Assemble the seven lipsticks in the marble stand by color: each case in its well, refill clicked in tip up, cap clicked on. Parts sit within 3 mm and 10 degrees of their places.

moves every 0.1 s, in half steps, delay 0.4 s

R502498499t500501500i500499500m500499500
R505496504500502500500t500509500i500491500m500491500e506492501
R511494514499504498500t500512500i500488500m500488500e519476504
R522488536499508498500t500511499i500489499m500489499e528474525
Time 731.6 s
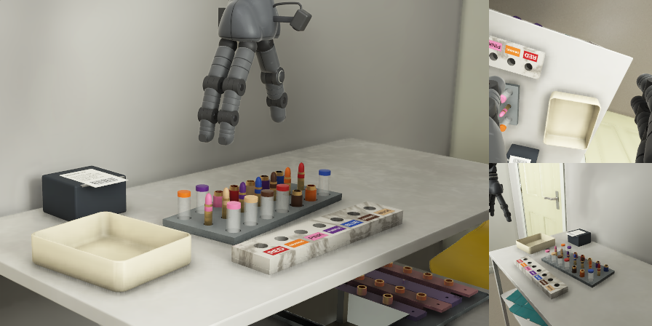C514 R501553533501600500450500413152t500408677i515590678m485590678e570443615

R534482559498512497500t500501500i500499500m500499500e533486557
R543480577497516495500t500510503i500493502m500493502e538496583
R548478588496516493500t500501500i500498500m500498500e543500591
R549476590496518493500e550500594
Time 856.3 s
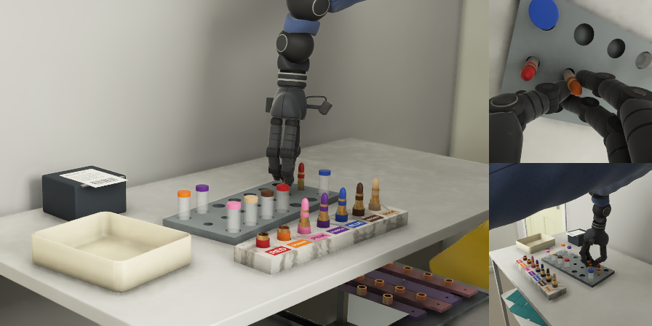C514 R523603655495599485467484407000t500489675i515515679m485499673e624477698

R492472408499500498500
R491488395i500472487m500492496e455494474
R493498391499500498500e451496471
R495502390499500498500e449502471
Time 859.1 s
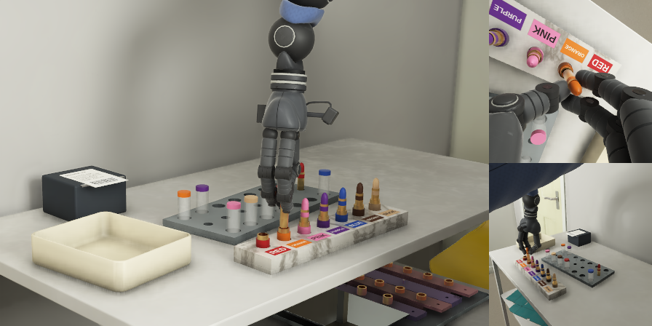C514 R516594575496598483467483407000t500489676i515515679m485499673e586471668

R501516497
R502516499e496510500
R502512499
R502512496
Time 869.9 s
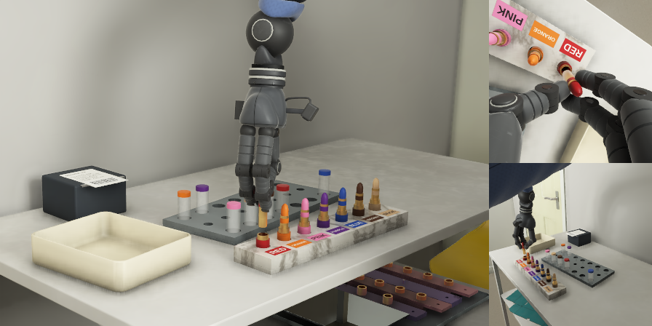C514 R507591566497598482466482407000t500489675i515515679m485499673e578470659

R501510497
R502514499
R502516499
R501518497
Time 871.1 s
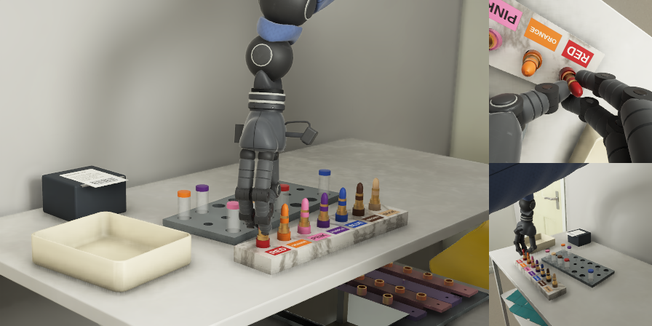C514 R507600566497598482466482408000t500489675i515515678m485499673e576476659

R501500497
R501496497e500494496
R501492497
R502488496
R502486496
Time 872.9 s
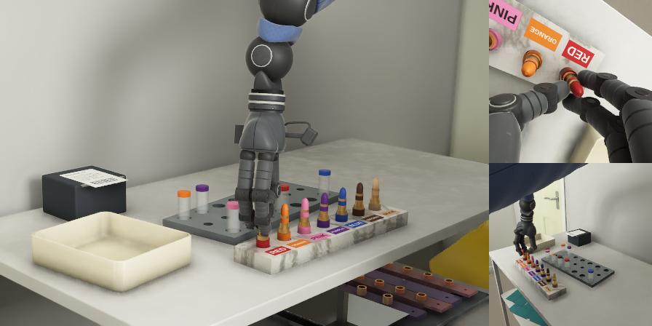C514 R507601566497598482466482408000t500487675i515517679m485501674e575476659

R499438522502492499500m500505502e523458507
R496450547504482500500i500499500e525462510
R495472567507472500500t500498501i500501500m500503501e524470511
R493492575507466500500t500498500e520478509
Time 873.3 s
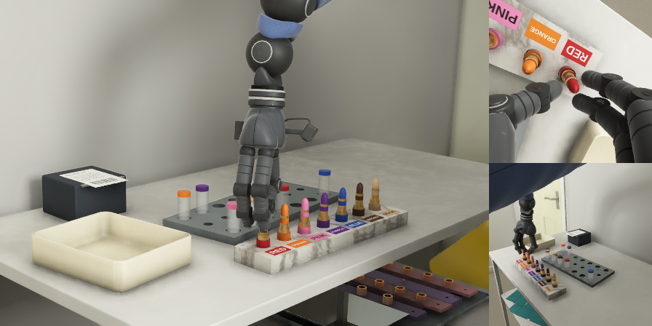C514 R507598566496598482466482407018t500478676i515522678m485515676e576475659

R492502574507464500500e515482505
R492506571508464502500
R494510570508466502500m500501500
R495512571508466502500
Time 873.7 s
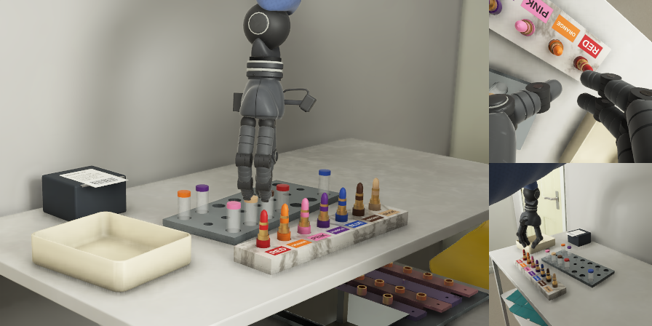C514 R507588575498599484478484404020t500478676i515521678m485520678e582466661

R494514570509468504500
R496516554507476503500
R500516533503486501500
R499510513e497502499
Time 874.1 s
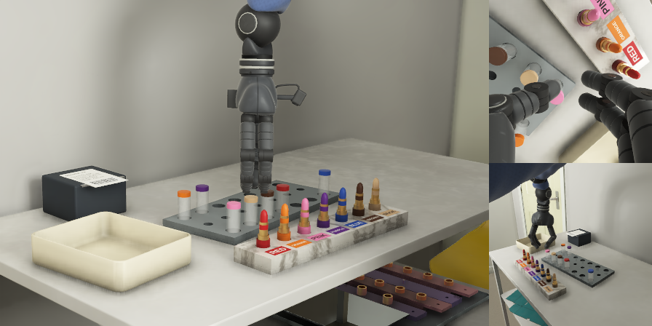C514 R505590591501599489504489401023t500476676i515522678m485522678e585462663

Re497498495
hold
R502498496
hold
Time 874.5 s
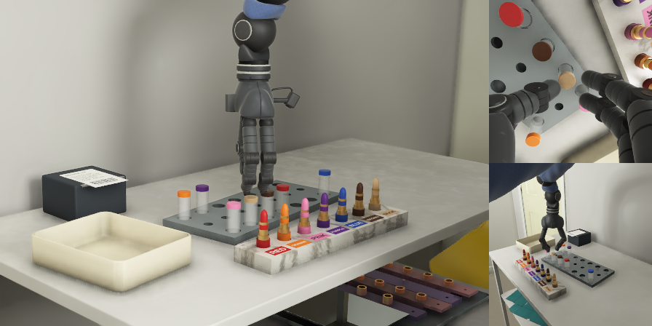C514 R505594603501600492522492403023t500476676i515522678m485522678e588462665

R502498499
hold
R502498499
hold
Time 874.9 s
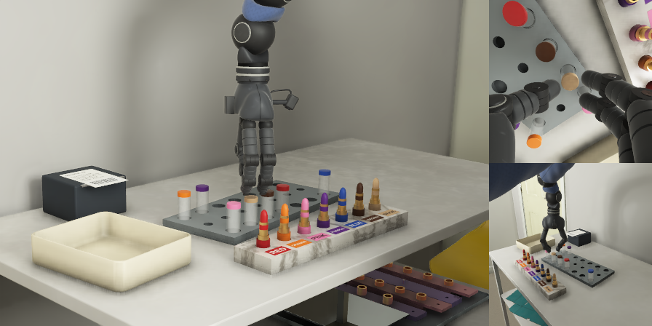C514 R504594604502600493522493403023t500476676i515522678m485522678e587461664

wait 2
R501506497
R501516497
R499526498
R499528498
R501524497
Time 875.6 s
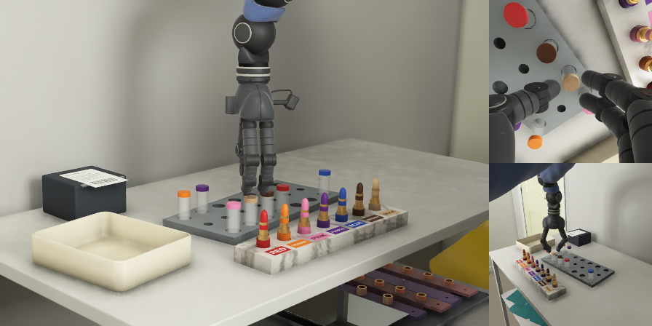C514 R505595604501600493522493403023t500476676i515522678m485522678e588461664

R502516496
hold
hold
Rt500503501i500495500m500495500
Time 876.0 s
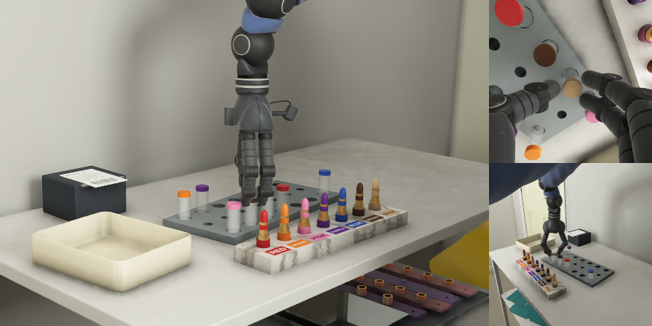C514 R504600604502600493522493403023t500476676i515522678m485522678e586465665

R500498500t500504501i500494500
Rt500505500m500495500
Rt500504499i500497499m500497499
Rt500509496i500494497m500493497
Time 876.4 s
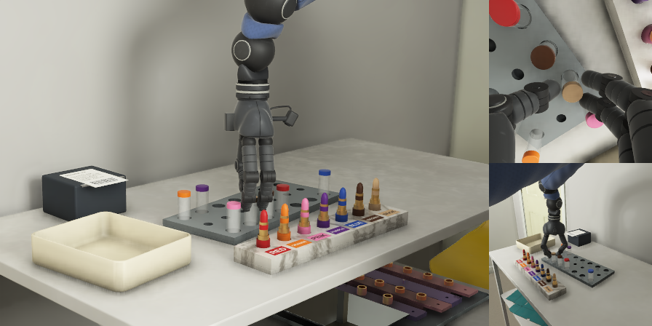C514 R505602604502600493522493403023t500476676i515522678m485522678e585466665

Rt500511495i500492496m500491496
Rt500509496i500494497m500492497
Rt500509496i500493498m500492497
Rt500509497i500494499m500492498
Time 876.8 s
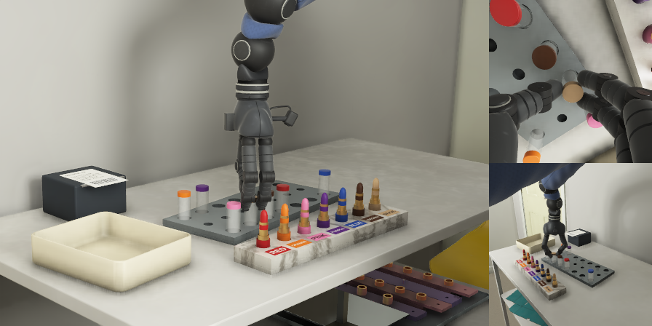C514 R504602604502600493522493403015t500480677i515517678m485518678e585466665

hold
R501494497
R501480497i500494498
R503462498t500508498m500493498
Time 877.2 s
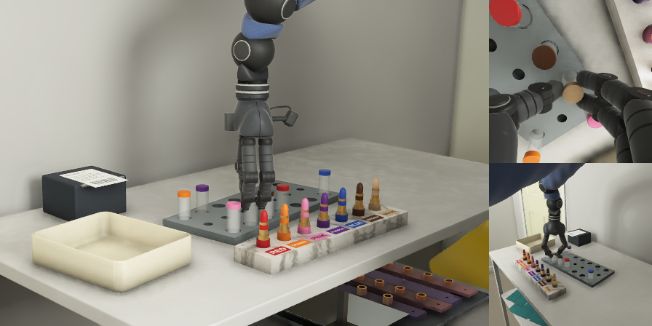C514 R504602604502600493522493403013t500481676i515516677m485517678e585466665

R514438500t500507498i500495498e523464502
R531426504m500494498e538456512
R558430513500504500500t500506498i500496499e557460530
R585450522499506498500i500497499m500495498e569472546
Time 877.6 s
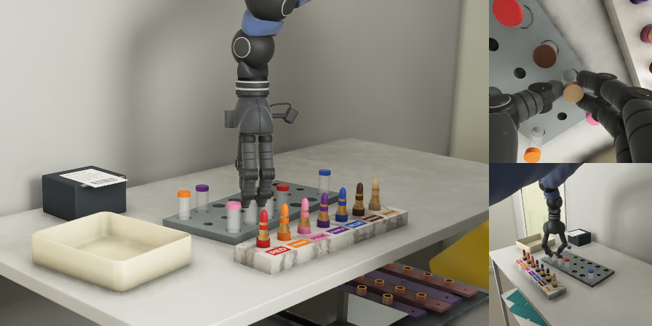C514 R504600604501600493522493403013t500481676i515516678m485518678e586466665

R598466528499506498500e577480555
R601476526499506498500m500494498e580488556
R603482525499508498500e582494555
R604484527499508498500e584498556
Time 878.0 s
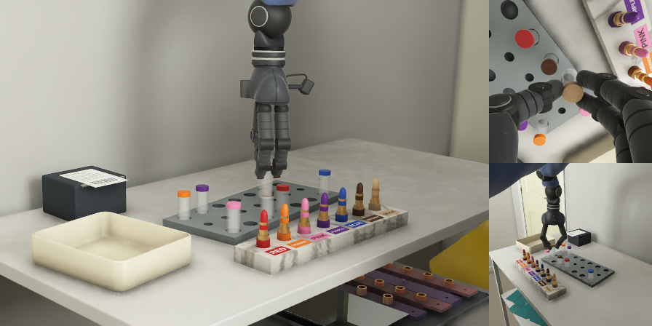C514 R513586607501600493521493402014t500481677i515516678m485518678e594457668

R604484527498508497500e588500554
R604484527498508497500e590500550
R599486526499506498500
R590488524499504498500
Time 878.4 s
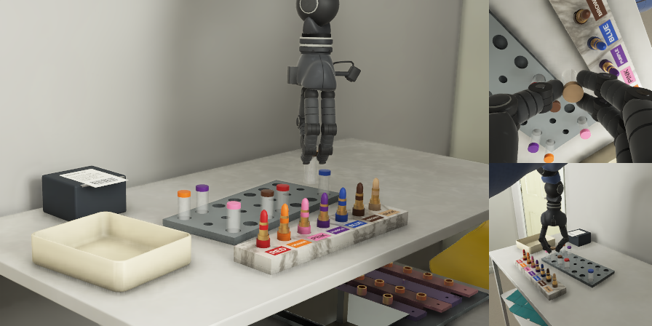C514 R535581613500600492516492402014t500481677i515516678m485518678e612453680

R567498517501504497500
R542504511
R518506503
R506502499499500498500
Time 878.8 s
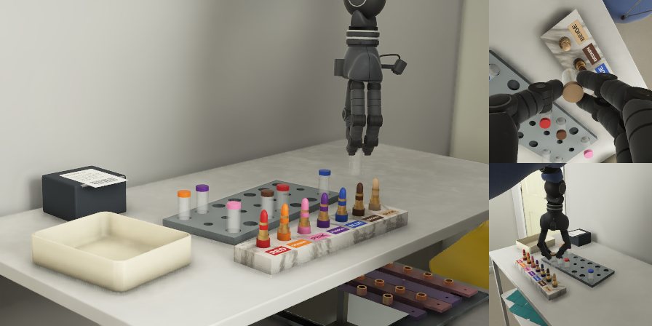C514 R556578619499600491511491401014t500481677i515516678m485518678e632452690

hold
hold
hold
hold
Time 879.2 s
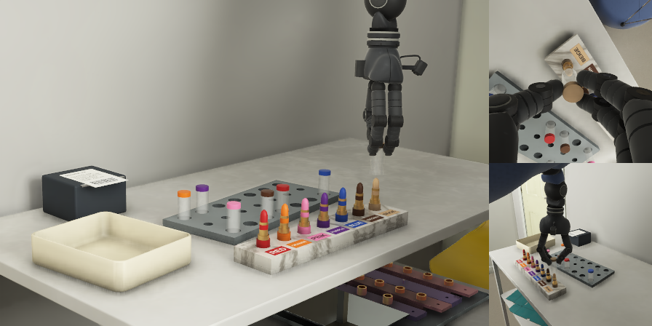C514 R564579621500600491509491401014t500481677i515516678m485518678e641454694

hold
R498496497
hold
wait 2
R501508497
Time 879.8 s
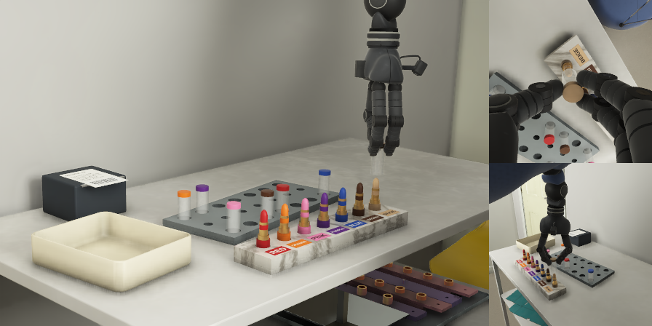C514 R564579621501600491509491401014t500481677i515516678m485518678e641454695

R500522496e489510502
R500538496
R501544497
R502540499
R502526499
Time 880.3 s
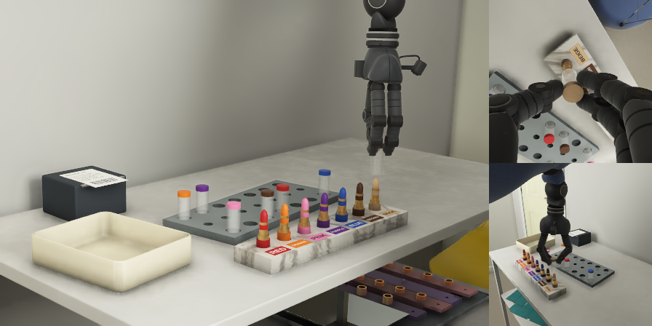C514 R564580621500600491509491401014t500481677i515516678m485518678e640454695

R501514497
R501508497
R501508497
R501512497
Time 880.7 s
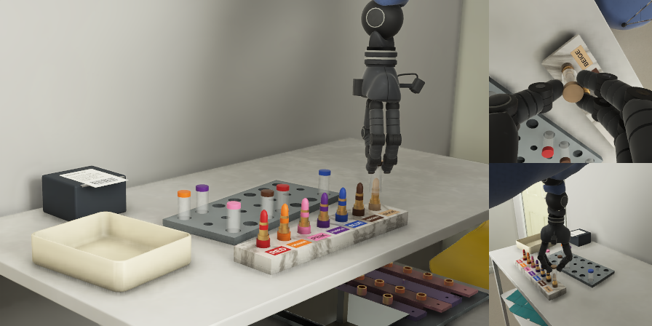C514 R563589621501600491509490401014t500481677i515516678m485518678e636459696

R501514497
R501514497
R501512497e496506500
R501514497
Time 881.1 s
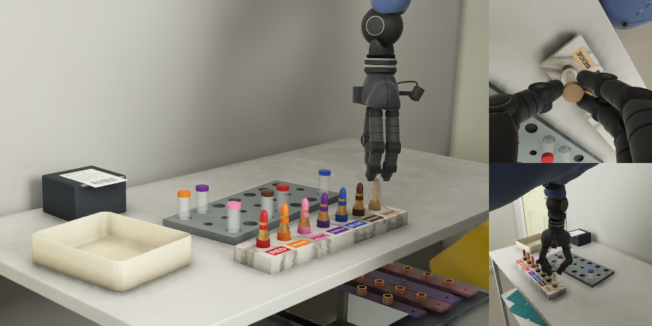C514 R563592621501600491509491401014t500481677i515516678m485518678e635461696

R501512497t500506498i500495499m500493498
Rt500507497i500494498
R502504496t500508497i500493498
R502498496t500509497m500492498
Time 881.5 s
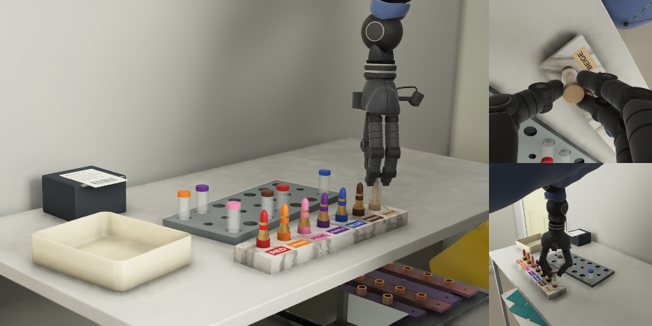C514 R563594621500600491509491401013t500481676i515516678m485517678e634462696

R501494497t500511496i500492497m500490497
R501488497i500491497
R502482496
R502480496t500507498i500495499m500494498
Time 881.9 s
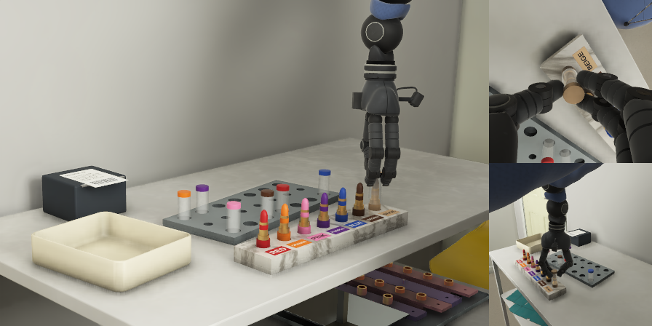C514 R563594621500600491509491401013t500482676i515516677m485517678e634462696

R501486497
R501492497
Rt500507498
Rt500506498i500496498m500495498
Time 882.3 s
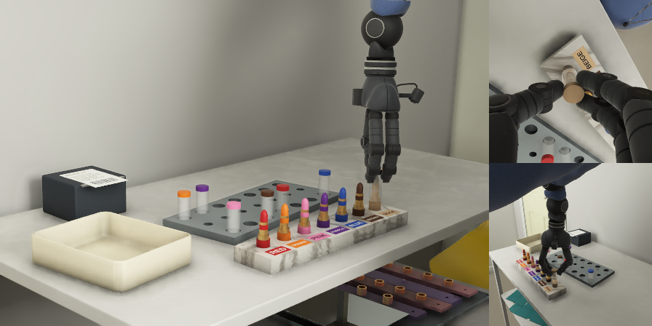C514 R563592621501600490509490401012t500481676i515516678m485517678e635461696

R501500497t500504499i500497499m500496499
R501510497t500502500i500499500m500499500
R501518497t500499500i500501500m500501500
R501518497t500498500i500502500m500502500
R501512497t500497500i500503500m500503500
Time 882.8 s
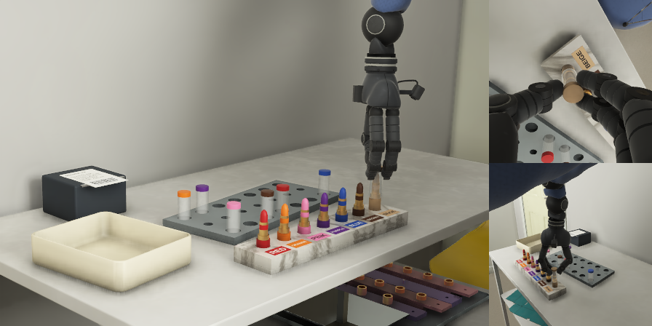C514 R563591621501600491509491401013t500481676i515516678m485517678e636460696

R500510496t500496500i500505500m500504500
R500508496t500495500i500507500m500505500
R500504496t500497500i500505500
R502498496
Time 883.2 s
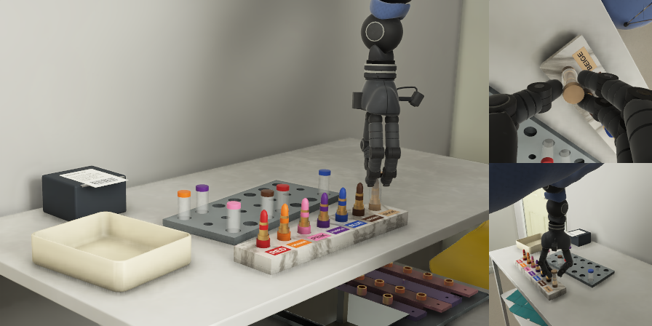C514 R563594621501600491509491401017t500479677i515518678m485519678e634462696

R502480496e510486496
R498462497
R485452495
R468454494502502499500
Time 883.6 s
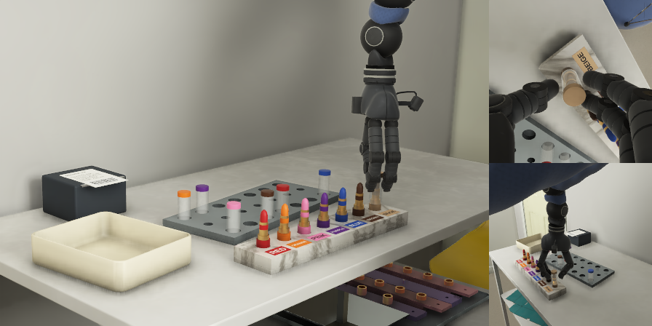C514 R563596620501600491509491401027t500474677i515524678m485524679e633463697

R435470491502504499500
R409490486502504499500t500501500i500499500m500498500e431496465
R395506483502504499500t500504499i500497499m500496499e419502461
R393512484501504502500t500501500i500499500m500499500e419510461
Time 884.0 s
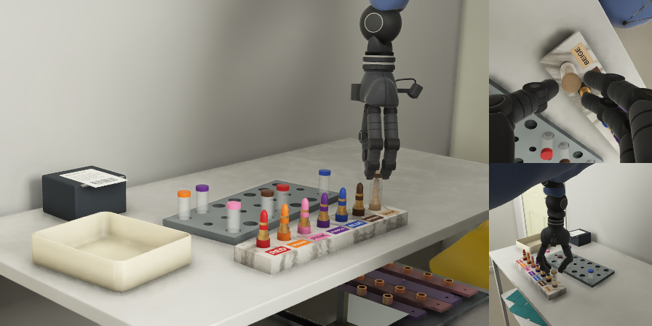C514 R561589620500600491509491401028t500474677i515525678m485525679e635459695

R395514483502506503500t500501500i500499500m500499500e421516460
R396514485502506503500e422518459
R399514486i500499500e423520456
R404516487501504502500
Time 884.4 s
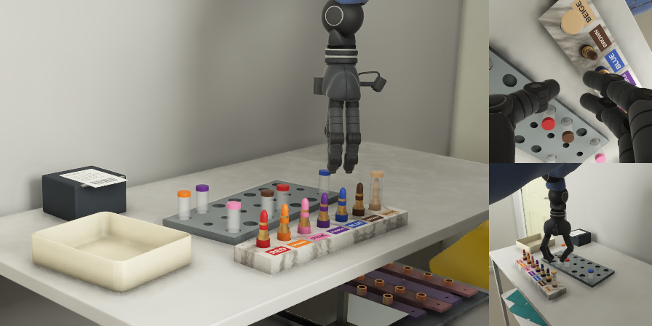C514 R542588618501600492506491401024t500476676i515523678m485522678e622457688

R432518489
R460518492502502503500
R483510496
R496502498
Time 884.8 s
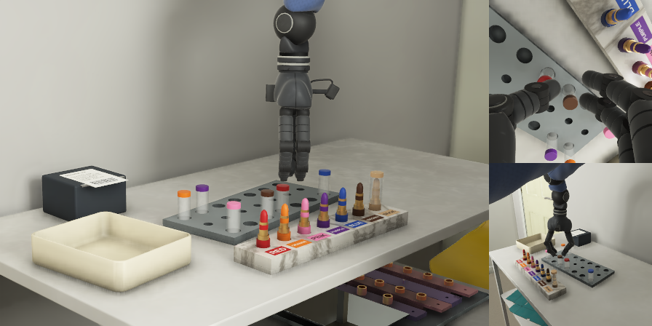C514 R520591615501600492503492400023t500476677i515523678m485522678e605459679

hold
hold
R501506497
R501516497
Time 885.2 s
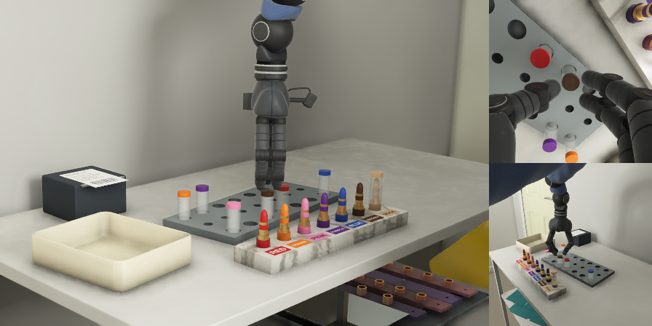C514 R512595614500600493501493400023t500476677i515522678m485522678e597463674

R502524499
R502526499
R501522497
R501514497
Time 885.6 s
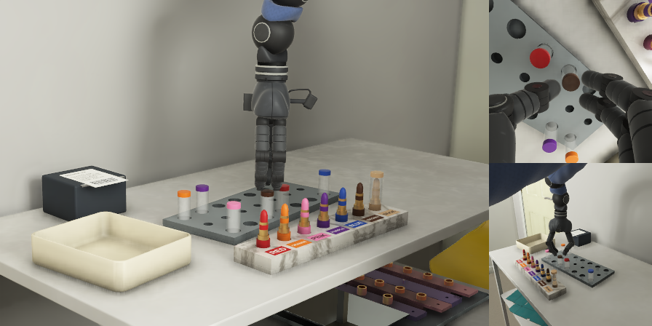C514 R512596614500600493501493400023t500476677i515522678m485522678e597463674

hold
hold
R501498497t500504500i500496500m500495500
Rt500505500i500495500m500494500
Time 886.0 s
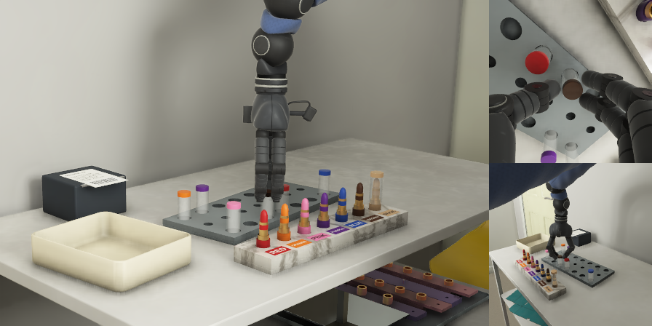C514 R512601615500600493501493400023t500476677i515522678m485522678e595467675

Rt500505500i500495500
Rt500504499i500497499m500496499
Rt500509496i500494498m500492497
Rt500512495i500492497m500490496
Rt500510496i500494497m500492496
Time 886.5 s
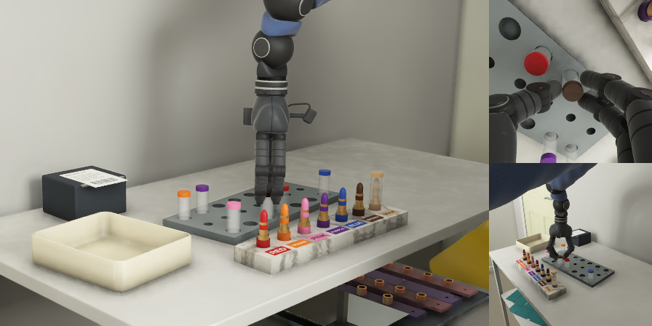C514 R512602615500600493501493400018t500479677i515520678m485519679e595468675

Ri500492498m500491497
Rt500507498i500494499m500493498
Rt500508497i500494498
R502494499
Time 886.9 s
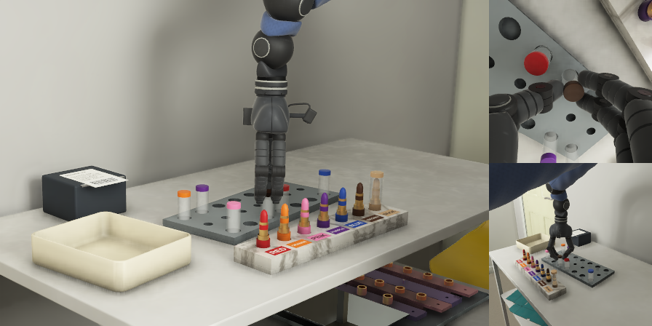C514 R512602615500600493501493400014t500482676i515518678m485518678e595468675

R501478497i500495498e504488495
R505460497t500507498e511476495
R526442496e527468505
R553436495e545466519
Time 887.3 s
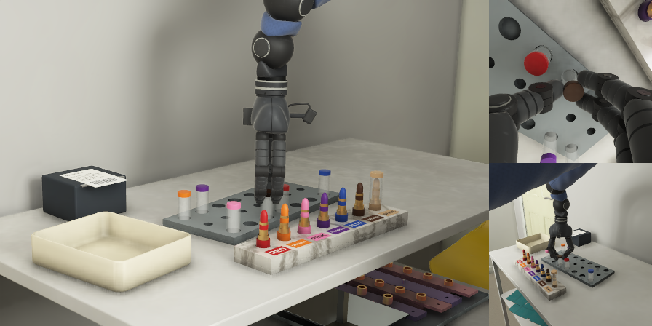C514 R512602615500600493501493400014t500481676i515517678m485518678e595468675

R580440492499500498500m500494498e560466528
R596448492e570472536
R605454491497502499500t500508497m500493497e577478539
R607458490t500509497i500494498e578480538
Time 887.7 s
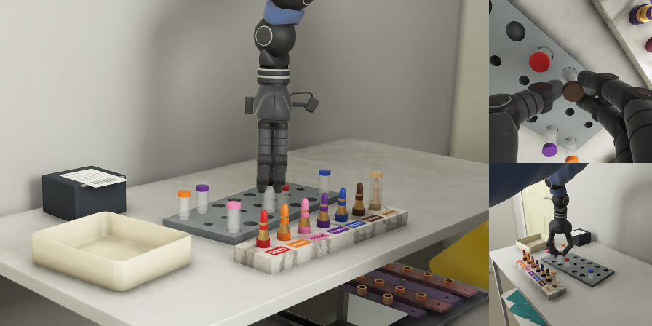C514 R514595615499600493501493400014t500481676i515517678m485517678e598462675

R602462490498500497500e574484536
R595472490498500497500m500493498e567490531
R572490490498500497500e546500525
R543506494e522508517
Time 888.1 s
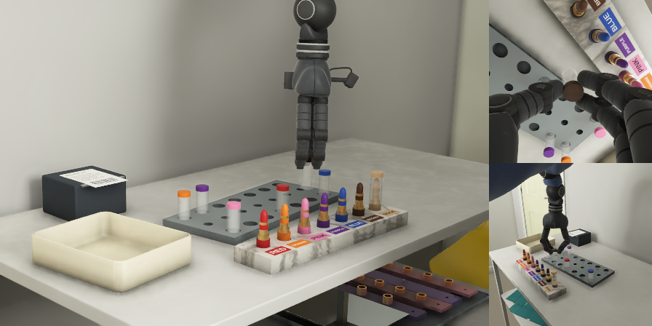C514 R533583613499600492501492400014t500481676i515517678m485517678e613455682

R518508496
Rt500505498i500497499m500495498
hold
hold
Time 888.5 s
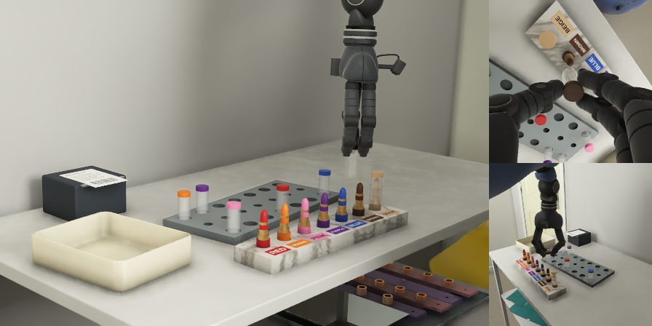C514 R552578612499600491501491400013t500481676i515517678m485518678e627452688

R501508497i500496499
R501522497
R501536497m500494498
R501546497
